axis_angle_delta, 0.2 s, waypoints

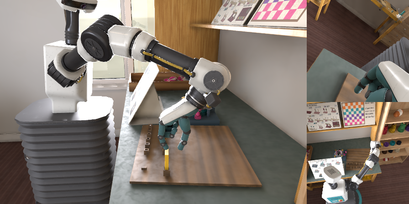R 417 -498 142, 0 -1 -100, -99 15 0, 13, tips 15 27 124, 15 67 125, 6 44 74, -10 41 66, -22 39 60. Base. Camera 330 -1044 477, 6 94 -34, 100 -7 -2

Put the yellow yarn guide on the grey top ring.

position: -1.1 4.5 -1.2; gripper: 1.4; thumb: 0.0 -0.1 0.0; index: 0.0 0.0 0.0; middle: 0.0 0.0 0.0; ring: 0.0 0.0 0.0; little: 0.0 0.0 -0.1
base: 0.0 -0.1 0.0
